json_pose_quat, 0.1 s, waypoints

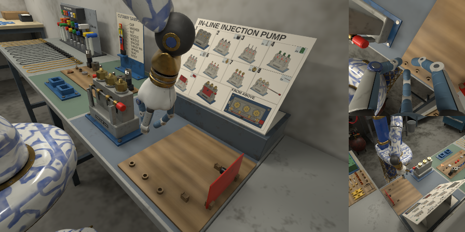R 388 -120 931, 1 30 -95, -1 -95 -30, 24, tips 0 -20 146, 17 10 146, -17 10 146. Base. Camera 110 -453 1237, 63 56 -54, 69 -72 7
{"arm": {"position": [0.388, -0.120, 0.931], "rotation": [0.151, -0.988, 0.005, -0.002], "gripper": 0.024, "thumb": [0.000, -0.020, 0.146], "index": [0.017, 0.010, 0.146], "middle": [-0.017, 0.010, 0.146]}, "base": [0.000, 0.000, 0.000]}

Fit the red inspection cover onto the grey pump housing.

{"arm": {"position": [0.407, -0.221, 0.927], "rotation": [0.113, -0.994, 0.009, -0.002]}}
